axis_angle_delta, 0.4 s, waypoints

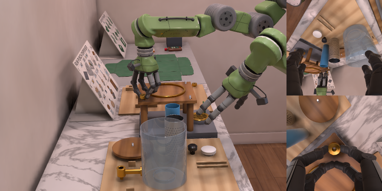R 669 -88 177, 1 0 -100, 64 -77 0, 19, tips 19 -17 145, 18 18 146, -18 5 141, -18 -5 141. L 512 274 242, 33 -47 -82, 82 57 0, 126, tips 18 74 146, 18 -74 147, -18 -74 147, -18 74 146. Base. Camera 904 1312 697, -15 -93 -35, -98 17 -4

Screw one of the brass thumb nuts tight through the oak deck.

right position: -0.5 1.5 -0.1; rotation: 0.00 0.01 -1.00 47.5; gripper: 0.4; thumb: 0.0 2.1 -1.0; index: 0.0 -3.0 -1.4; middle: 0.0 -1.6 -0.8; ring: 0.0 1.6 -0.8
left position: 0.0 0.0 0.0; thumb: 0.0 -0.1 0.1; index: 0.0 0.0 0.0; middle: 0.0 0.0 0.0; ring: 0.0 0.0 0.0
base: 0.0 0.0 0.0
